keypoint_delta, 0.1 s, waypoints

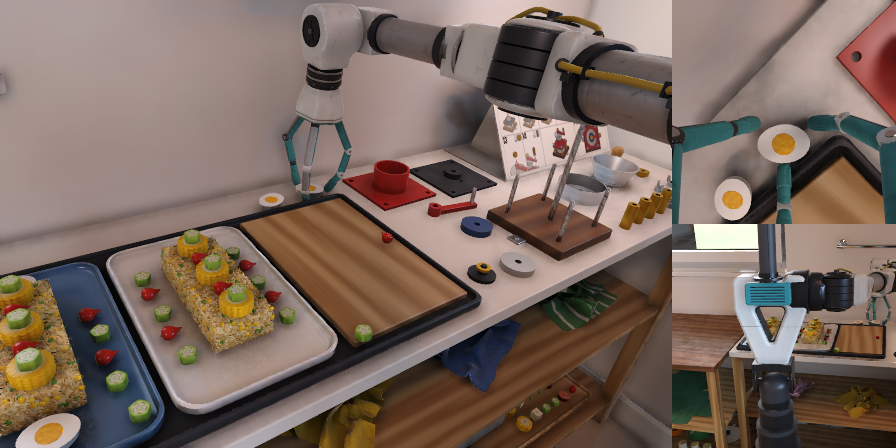R -10 439 867, -5 100 7, 77 8 -63, 55, tips 0 -34 199, 29 17 200, -29 17 199. Camera 458, 4 51 86, 100 -9 0

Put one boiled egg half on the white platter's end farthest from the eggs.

R500500500504500496497498501t500500500i500500500m500500500
